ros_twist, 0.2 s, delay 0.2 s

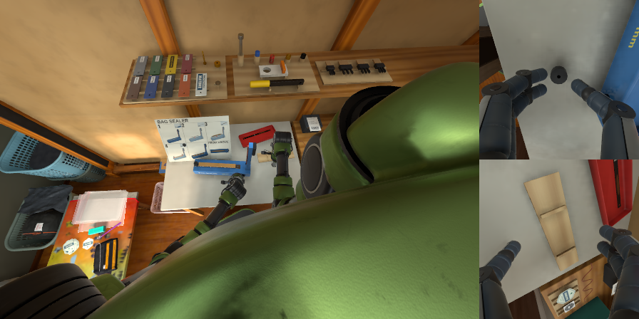R 367 -406 113, 35 -23 -91, 79 -45 42, 102, tips 0 -60 145, 12 59 147, -12 58 147. L 304 -125 54, 0 0 -100, 88 -48 1, 31, tips 0 25 145, 12 -23 146, -12 -23 146. Base. Head -27 66. Camera 85 -29 997, 36 -19 -91, -46 -89 0

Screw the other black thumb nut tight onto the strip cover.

right_twist: {linear: {x: 0.000, y: 0.000, z: 0.000}, angular: {x: 0.00, y: 0.00, z: 0.00}}
right_gripper: {position: 0.102}
right_thumb: {thumb_x: 0.000, thumb_y: 0.000, thumb_z: 0.000}
right_index: {index_x: 0.000, index_y: 0.000, index_z: 0.000}
right_middle: {middle_x: 0.000, middle_y: 0.000, middle_z: 0.000}
left_twist: {linear: {x: 0.004, y: -0.013, z: -0.082}, angular: {x: 0.02, y: 0.04, z: 0.04}}
left_gripper: {position: 0.031}
left_thumb: {thumb_x: 0.000, thumb_y: 0.000, thumb_z: 0.000}
left_index: {index_x: 0.000, index_y: 0.000, index_z: 0.000}
left_middle: {middle_x: 0.000, middle_y: 0.000, middle_z: 0.000}
cmd_vel: {linear: {x: 0.000, y: 0.000}, angular: {z: 0.00}}
head: {pan: 0.00, tilt: 0.00}
